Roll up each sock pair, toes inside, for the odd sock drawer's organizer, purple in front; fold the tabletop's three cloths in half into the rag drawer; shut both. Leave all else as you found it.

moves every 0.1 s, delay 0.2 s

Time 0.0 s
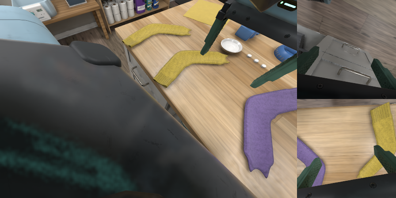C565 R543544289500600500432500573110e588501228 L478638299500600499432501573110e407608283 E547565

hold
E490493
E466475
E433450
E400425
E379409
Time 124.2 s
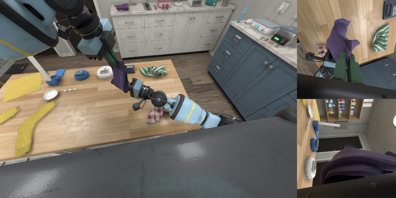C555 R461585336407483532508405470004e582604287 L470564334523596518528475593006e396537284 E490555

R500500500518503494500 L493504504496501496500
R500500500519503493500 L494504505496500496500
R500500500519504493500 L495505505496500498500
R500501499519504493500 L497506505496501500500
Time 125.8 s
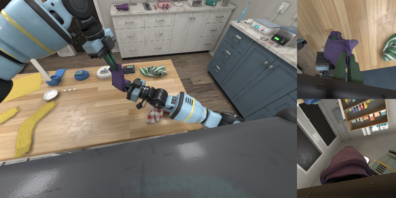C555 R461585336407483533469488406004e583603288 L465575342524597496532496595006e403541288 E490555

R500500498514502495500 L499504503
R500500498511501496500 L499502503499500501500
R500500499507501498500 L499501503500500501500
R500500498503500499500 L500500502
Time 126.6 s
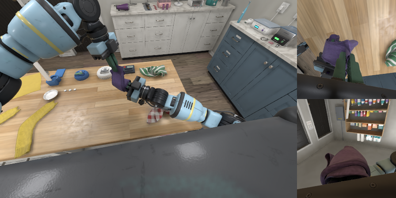C555 R462585336407483533465516408004e583603288 L465578343520598493533500594006e406542289 E490555

hold
R500500498
hold
L499501502501500501500
L498503503502500503500
L498506503502499504500
L498507502502499504500
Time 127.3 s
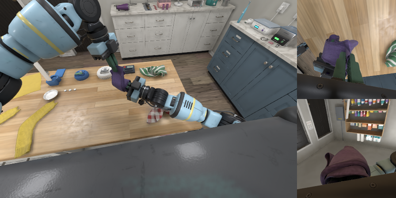C555 R462585336407483533465516408004e583603288 L465578343518598493533501594006e406542289 E490555

L498508502502500503500e499498500
L498509502
L498509502
L498508502501500501509
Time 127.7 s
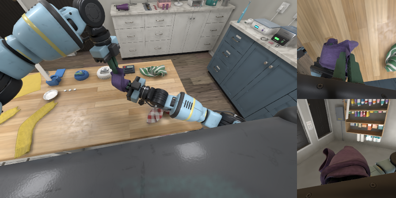C555 R461585336407483533465516408004e583603288 L464582344514599495533500594006e406542289 E490555

L499506504
L501503505500500500516
L502501505
L502498504500500500511
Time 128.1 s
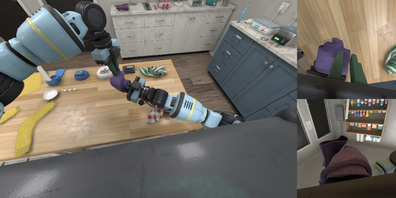C555 R461585336407483532465516408004e583603288 L464584345513599495533500594029e407543290 E490555

L501493501
L499487498501500500509
L499484495
L499483494500500500510
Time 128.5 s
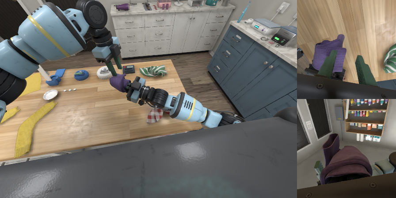C555 R462585336407483532465516408004e583603288 L464581346513599496533500594049e408541290 E490555

L499483495
L498483495500500500519
L496487491
L495491488500500500517
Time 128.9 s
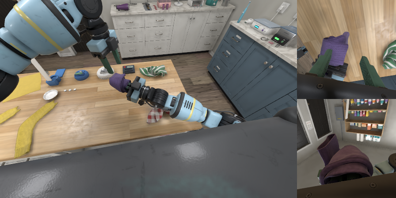C555 R461585336407483532465516408004e583603288 L464574343513599496533500594073e407538289 E490555

L495494488
L496496490
L497498494
hold
